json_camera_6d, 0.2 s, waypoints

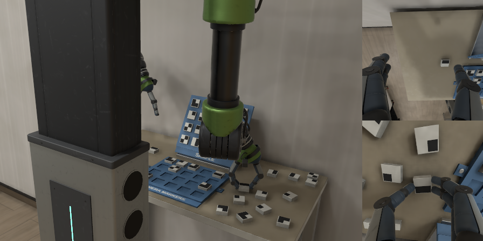R 222 223 1252, -3 95 32, -98 -8 17, 32, tips 0 -24 145, 12 25 147, -12 24 147. L -165 -51 1619, -3 95 31, 78 22 -59, 126, tips 0 75 145, 12 -74 147, -12 -74 147. Base. Camera 632, 3 -95 -32
{"right": {"position": [0.222, 0.223, 1.252], "rotation": [-0.184, 0.310, -0.933, -0.983, -0.085, 0.166], "gripper": 0.032, "thumb": [0.000, -0.024, 0.145], "index": [0.012, 0.025, 0.147], "middle": [-0.012, 0.024, 0.147]}, "left": {"position": [-0.165, -0.051, 1.619], "rotation": [0.627, -0.226, 0.746, 0.779, 0.218, -0.588], "gripper": 0.126, "thumb": [0.000, 0.075, 0.145], "index": [0.012, -0.074, 0.147], "middle": [-0.012, -0.074, 0.147]}, "base": [0.000, 0.000, 0.000]}

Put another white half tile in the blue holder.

{"right": {"position": [0.219, 0.201, 1.248], "rotation": [-0.150, 0.312, -0.938, -0.988, -0.074, 0.133], "gripper": 0.017, "thumb": [0.000, -0.015, 0.143], "index": [0.012, 0.019, 0.145], "middle": [-0.012, 0.017, 0.145]}, "left": {"position": [-0.165, -0.051, 1.619], "rotation": [0.627, -0.226, 0.746, 0.779, 0.218, -0.588], "gripper": 0.126, "thumb": [0.000, 0.075, 0.145], "index": [0.012, -0.074, 0.147], "middle": [-0.012, -0.074, 0.147]}, "base": [0.000, 0.000, 0.000]}
